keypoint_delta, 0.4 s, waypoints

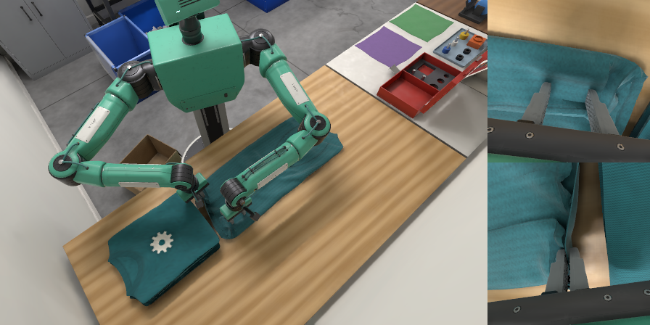R -242 1050 478, 11 99 9, -76 14 -63, 4. L -96 1062 393, -3 100 -3, -78 -4 -63, 46. Base. Camera 1900, -6 86 51, 100 7 0

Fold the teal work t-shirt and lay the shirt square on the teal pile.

R500500500496501497503500502 L493503494489499492512500510 B500500500
